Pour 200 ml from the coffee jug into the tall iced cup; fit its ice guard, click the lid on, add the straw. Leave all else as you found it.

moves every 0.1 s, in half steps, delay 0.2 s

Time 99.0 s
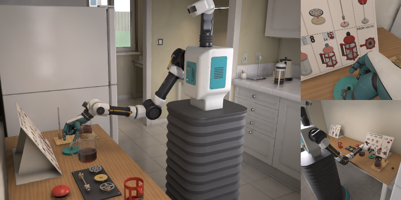C515 R394653627487582444403500523025t515520625i515574626m506544574r490540566l479539559e503623664

R503496501
hold
hold
hold
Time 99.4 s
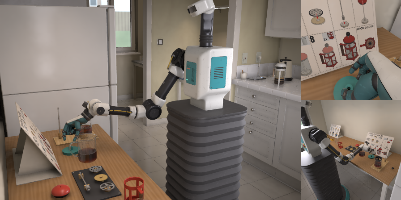C515 R394653627487582444403500523025t515520625i515574626m506544574r490540566l479539559e503623665

R504516500
R506536500
R506546500
R504538499
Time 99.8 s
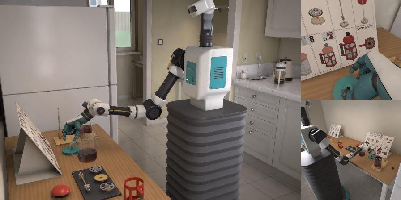C515 R394655627487582444403500523025t515520625i515574626m506544574r490540566l479539559e504623664

R502532499
R502526499
R502514499
hold
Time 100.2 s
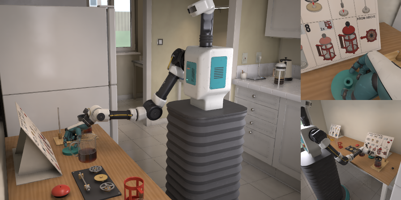C515 R394664627487582444403500523025t515520625i515574626m506544574r490540566l479539559e504623663

R504498499
Rt500513500i500487500
hold
Rt500513500i501486500
